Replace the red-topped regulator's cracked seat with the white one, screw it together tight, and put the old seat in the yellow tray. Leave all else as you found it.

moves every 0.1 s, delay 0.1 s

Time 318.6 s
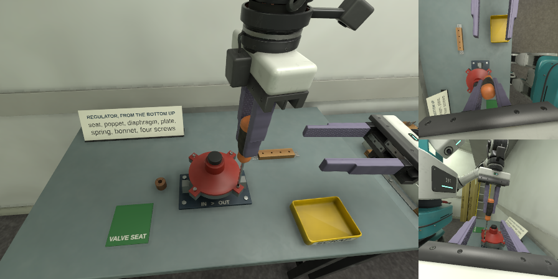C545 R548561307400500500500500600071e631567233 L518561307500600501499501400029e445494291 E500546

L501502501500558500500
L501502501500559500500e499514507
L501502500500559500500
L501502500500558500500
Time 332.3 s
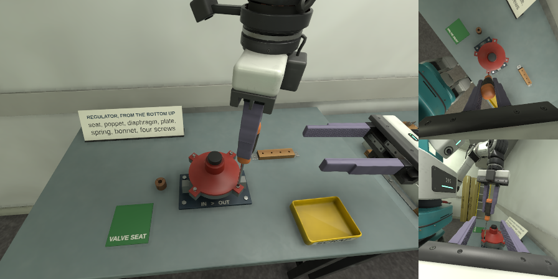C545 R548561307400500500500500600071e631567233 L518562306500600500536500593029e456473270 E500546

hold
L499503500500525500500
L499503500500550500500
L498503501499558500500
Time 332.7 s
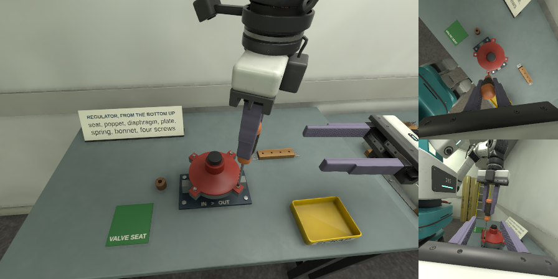C545 R548561307400500500500500600071e631567233 L518562306499600500549500587029e455474272 E500546

L498503501499559500500
L499503501499559500500e488515518
L499503501500559500500
L499503501500560500500
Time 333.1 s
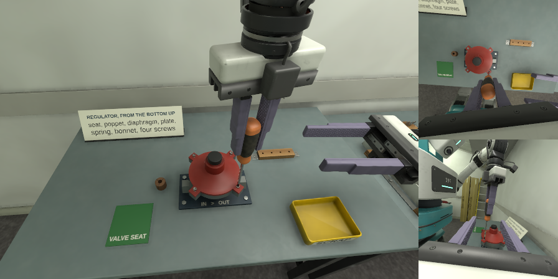C545 R548561307400500500500500600071e631567233 L518562307499600500598501519029e449480280 E500546

L499503502499560500500
L499503502499559500500e493517515
L500503502499559500500
L500503501500559500500
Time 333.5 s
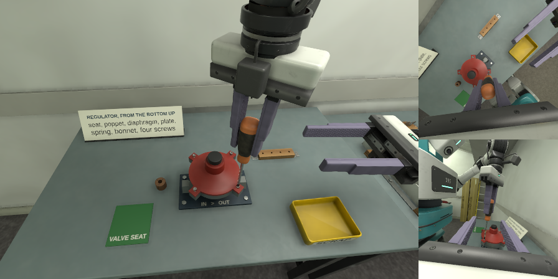C545 R548561307400500500500500600071e631567233 L518562307500600500577500436029e446487286 E500546

L500503501500559500500
L500503501499559500500e497516510
L501503501499559500500
L501503501500560500500
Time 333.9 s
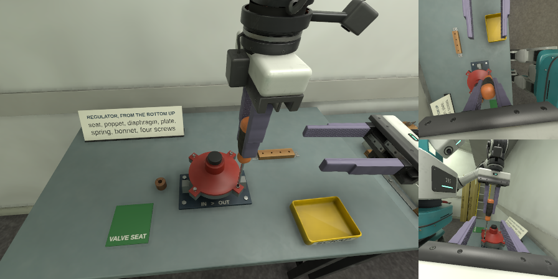C545 R548561307400500500500500600071e631567233 L518562307500600500500500400029e445493291 E500546

L501503500500560500500
L501503500499559500500
L500503500499559500500e499514507
L500503500499559500500
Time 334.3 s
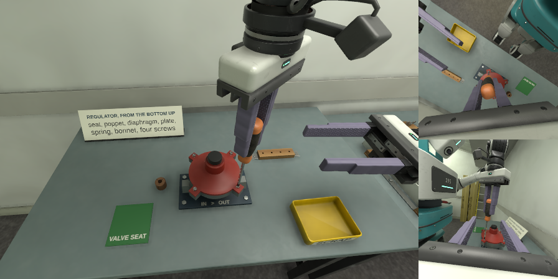C545 R548560307400500500500500600071e631567233 L518562307500600500416500446029e445501295 E500546

L500503500500559500500
L500503499500559500500
L500502500499555500500
L500499500499535500500
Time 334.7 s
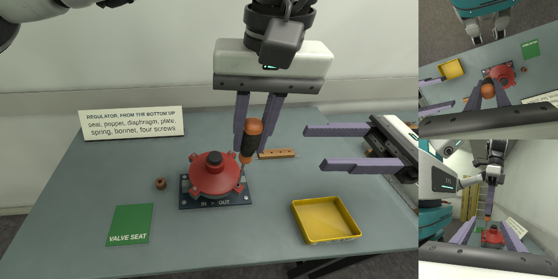C545 R548560307400500500500500600071e631567233 L519562307500600501402500520029e445505297 E500546

L500495500500509500500
L500494500500478499500e498490496
L500497501500454500500
L499499502500444500500
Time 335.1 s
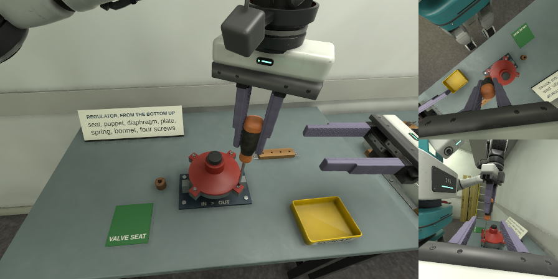C545 R548560307400500500500500600071e631567233 L519560306500600500406500534029e445505297 E500546

L499500502500442500500
L499500501500442500500
L499499501500442500500e499485493
L500500501500442500500
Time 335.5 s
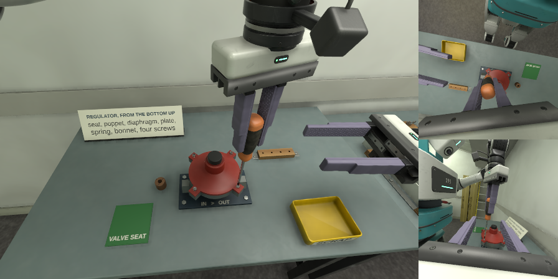C546 R548560306400500500500500600071e631567233 L518560307500600500413500451029e445500295 E500546

L499500500500442500500
L499500500501443500500
L499499500501443500500e500484490
L499499499500442500500
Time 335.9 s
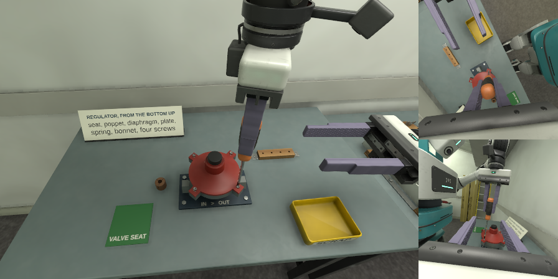C546 R548561306400500500500500600071e631567233 L518560307500600500483500402029e445494292 E500546

L499500499500442500500
L499500500500442500500e502484488
L499500499500442500500
L500499499500442500500
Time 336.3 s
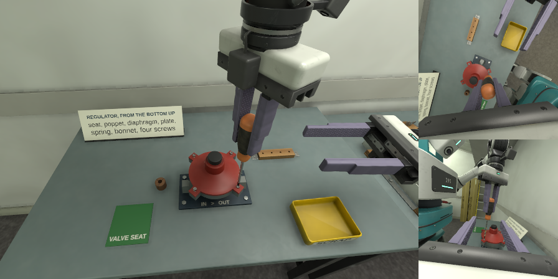C546 R548561306400500500500500600071e631567233 L517561307500600500565500424029e445488287 E500546

L500499499501442500500
L500499499501442500500e508483483
L500500499500442500500
L501500499500443500500
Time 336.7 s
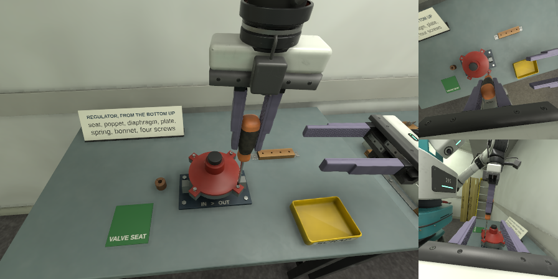C546 R548561306400500500500500600071e631567233 L517560307500600500600500502029e448481280 E500546

L501500499500443500500e512486481
L501501499500442500500
L501501499500446500500
L500504500500467500500
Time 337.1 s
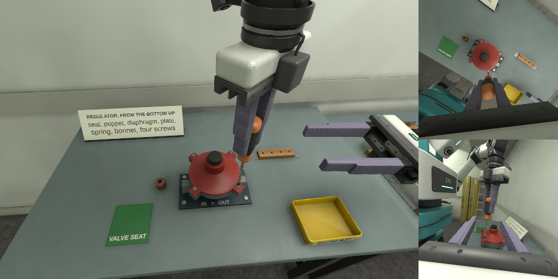C545 R548560307400500500500500600071e631567233 L518560306500600500562500579029e453474273 E500546

L499506500500489500500
L500505500
hold
hold
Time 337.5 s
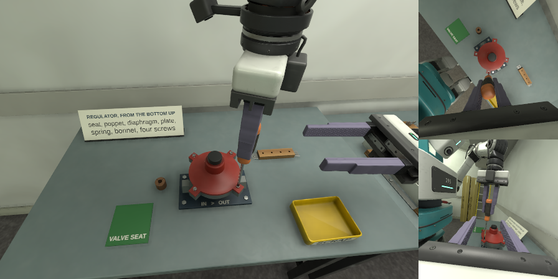C545 R548560307400500500500500600071e632567233 L518562306500600500536500593029e455473270 E500546

L499503500500525500500
L499503500500549500500
L499503501499558500500
L499503501499559500500e488514519
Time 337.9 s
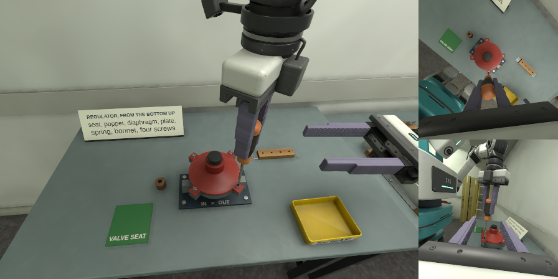C545 R548560307400500500500500600071e631567233 L518562306500600501566500575029e453475274 E500546

L499503501499559500500
L499503501500559500500
L499503501500560500500
L499503502499560500500
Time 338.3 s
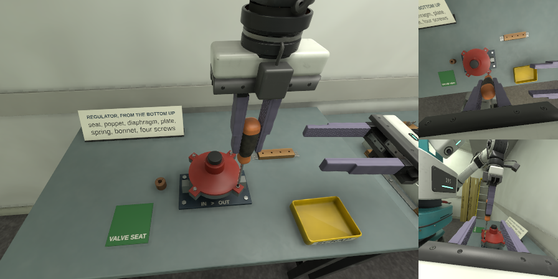C545 R548560307400500500500500600071e631567233 L518562307499600501600501497029e448481281 E500546

L500503502499559500500e493517515
L500503502499559500500
L500503501500559500500
L500503501500559500500
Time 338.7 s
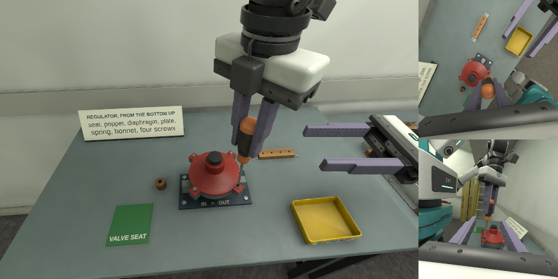C545 R548561307400500500500500600071e631567233 L518562307499600500561501421029e446488288 E500546

L500503501500559500500e497516510
L501503502499559500500
L501503501499559500500
L501503501500560500500
